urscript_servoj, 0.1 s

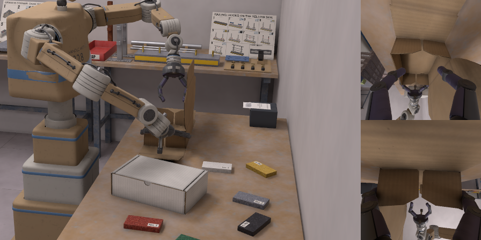R joints 79 40 -113 75 -13 43 -36, 451 -132 46, 0 87 -50, -100 0 0, 126, tips 0 -88 136, 0 86 138. L joints 102 30 -108 96 -45 13 -10, 449 92 117, 9 -51 -85, 99 16 1, 69, tips 0 44 146, 0 -41 146. Torso joints 445. Base. Camera 715 -2002 786, -10 94 -34, 99 12 3
servoj([1.3790, 0.6911, -1.9636, 1.3042, -0.2300, 0.7468, -0.6326]) # right
rq_move(0) # right
set_thumb([0.000, -0.088, 0.136]) # right
set_index([0.000, 0.086, 0.138]) # right
servoj([1.7724, 0.5292, -1.8785, 1.6752, -0.7873, 0.2326, -0.1791]) # left
rq_move(116) # left
set_thumb([0.000, 0.044, 0.146]) # left
set_index([0.000, -0.041, 0.146]) # left
set_torso([0.445])
set_base([0.000, 0.000, 0.0000])

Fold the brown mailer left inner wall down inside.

servoj([1.3840, 0.6918, -1.9628, 1.3067, -0.2349, 0.7487, -0.6267]) # right
set_thumb([0.000, -0.083, 0.139]) # right
set_index([0.000, 0.076, 0.143]) # right
servoj([1.7915, 0.6812, -1.9361, 1.7245, -0.7417, 0.2574, -0.2264]) # left
rq_move(114) # left
set_index([0.000, -0.044, 0.146]) # left
set_torso([0.443])
set_base([0.000, 0.000, 0.0004])
